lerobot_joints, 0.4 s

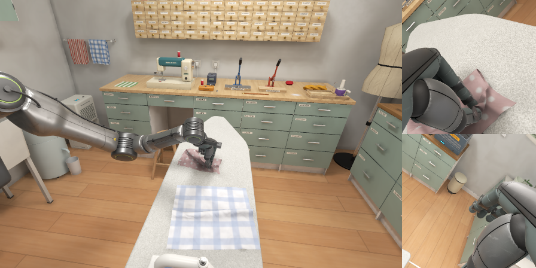R joints 121 7 36 13 -115 27, 709 45 1567, 0 0 -100, 100 0 0, 114, tips 18 -13 147, 25 124 148, 5 125 149, -15 125 145, -33 123 122. L joints 24 38 96 2 -107 68, 627 580 903, 0 0 -100, -31 -95 0, 0, tips 19 -44 148, 20 -61 149, 7 -52 78, -12 -50 69, -26 -49 63. Torso joints 772. Camera 686 -169 1469, -11 87 -48, 99 14 1
{"right_j1.pos": 120.9, "right_j2.pos": 6.7, "right_j3.pos": 35.7, "right_j4.pos": 13.4, "right_j5.pos": -115.2, "right_j6.pos": 27.0, "right_grip.pos": 100, "right_thumb_x.pos": 17.7, "right_thumb_y.pos": -12.6, "right_thumb_z.pos": 147.0, "right_index_x.pos": 25.1, "right_index_y.pos": 124.1, "right_index_z.pos": 148.4, "right_middle_x.pos": 4.7, "right_middle_y.pos": 124.6, "right_middle_z.pos": 149.1, "right_ring_x.pos": -14.9, "right_ring_y.pos": 125.1, "right_ring_z.pos": 144.7, "right_little_x.pos": -33.4, "right_little_y.pos": 122.9, "right_little_z.pos": 122.4, "left_j1.pos": 23.7, "left_j2.pos": 37.8, "left_j3.pos": 95.5, "left_j4.pos": 2.1, "left_j5.pos": -107.1, "left_j6.pos": 68.3, "left_grip.pos": 0, "left_thumb_x.pos": 19.2, "left_thumb_y.pos": -43.9, "left_thumb_z.pos": 148.5, "left_index_x.pos": 20.0, "left_index_y.pos": -61.3, "left_index_z.pos": 149.4, "left_middle_x.pos": 7.4, "left_middle_y.pos": -52.2, "left_middle_z.pos": 77.9, "left_ring_x.pos": -11.8, "left_ring_y.pos": -49.8, "left_ring_z.pos": 69.4, "left_little_x.pos": -25.9, "left_little_y.pos": -49.1, "left_little_z.pos": 62.6, "t1.pos": 771.6}

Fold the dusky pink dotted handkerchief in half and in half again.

{"right_j1.pos": 120.9, "right_j2.pos": 6.6, "right_j3.pos": 35.7, "right_j4.pos": 13.4, "right_j5.pos": -115.2, "right_j6.pos": 27.0, "right_grip.pos": 100, "right_thumb_x.pos": 17.7, "right_thumb_y.pos": -12.6, "right_thumb_z.pos": 147.0, "right_index_x.pos": 25.1, "right_index_y.pos": 124.1, "right_index_z.pos": 148.4, "right_middle_x.pos": 4.7, "right_middle_y.pos": 124.6, "right_middle_z.pos": 149.1, "right_ring_x.pos": -14.9, "right_ring_y.pos": 125.1, "right_ring_z.pos": 144.7, "right_little_x.pos": -33.4, "right_little_y.pos": 122.9, "right_little_z.pos": 122.4, "left_j1.pos": 24.4, "left_j2.pos": 37.1, "left_j3.pos": 95.0, "left_j4.pos": 1.4, "left_j5.pos": -107.3, "left_j6.pos": 68.0, "left_grip.pos": 9, "left_thumb_x.pos": 18.1, "left_thumb_y.pos": -35.9, "left_thumb_z.pos": 148.5, "left_index_x.pos": 18.5, "left_index_y.pos": -75.4, "left_index_z.pos": 149.0, "left_middle_x.pos": 7.4, "left_middle_y.pos": -52.0, "left_middle_z.pos": 88.8, "left_ring_x.pos": -11.8, "left_ring_y.pos": -49.2, "left_ring_z.pos": 75.9, "left_little_x.pos": -24.9, "left_little_y.pos": -47.1, "left_little_z.pos": 69.6, "t1.pos": 771.6}
